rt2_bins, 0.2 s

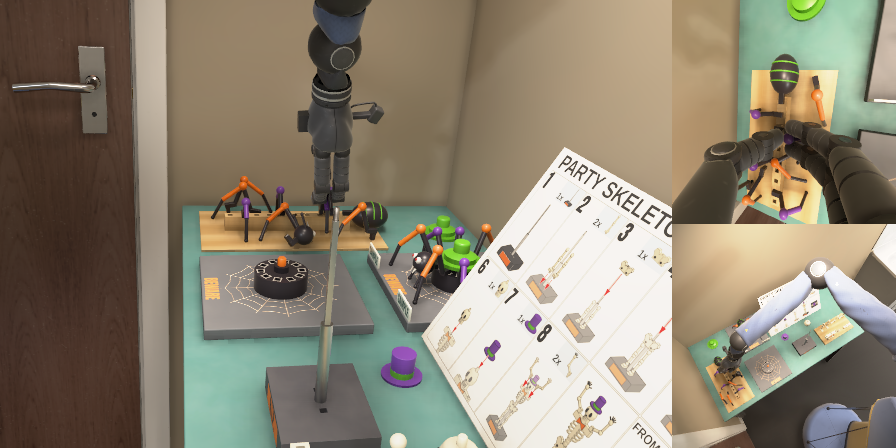R 906 -150 891, 28 21 -94, -60 -73 -34, 0, tips 0 -12 177, 15 11 179, -15 12 178. Base. Camera 20 -826 1276, 75 55 -37, 61 -79 8

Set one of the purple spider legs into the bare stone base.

0 129 128 138 128 128 128 255 128 128 128 128 128 128 128 128 128 128 128 128
